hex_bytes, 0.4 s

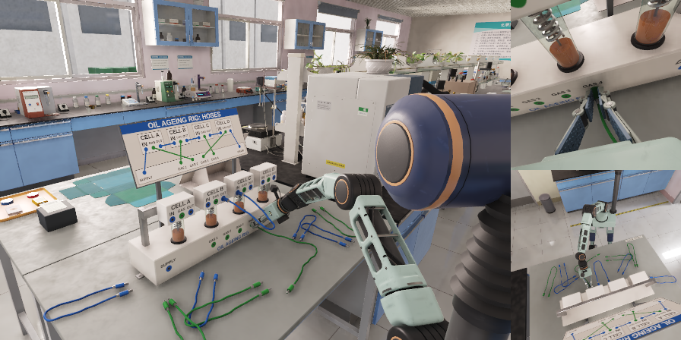R 15 667 1177, -54 69 49, 67 0 74, 12. Base. Camera 727, 1 34 94, 100 -2 0

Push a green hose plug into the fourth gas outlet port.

8218058337F680580DD447FB7FF7FE
